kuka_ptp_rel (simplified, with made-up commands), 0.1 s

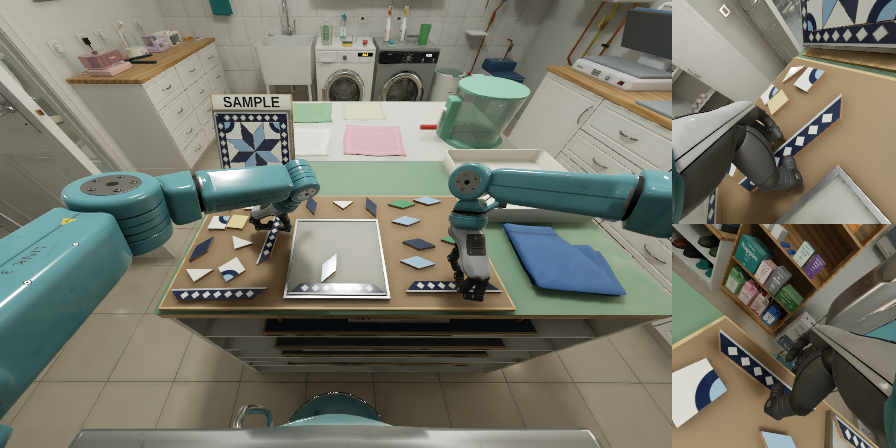R joints 95 46 -108 95 114 -96 -133, 380 -272 50, 0 0 -100, -100 1 0, 24, tips 16 20 106, 17 75 108, 7 43 74. L joints 86 14 -99 69 61 -104 142, 551 176 21, 0 0 -100, -10 -99 0, 18, tips 17 -24 106, 17 -70 107, 6 -44 74. Torso joints 307. Base. Head 0 49. Camera 146 0 510, 66 0 -75, 0 -100 0

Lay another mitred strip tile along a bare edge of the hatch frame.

R: GRIP(24.3)
L: PTP_REL {A1 -0.19, A2 -0.13, A3 -0.06, A4 -0.27, A5 -0.12, A6 0.18, A7 -0.03}
L: GRIP(18.2)
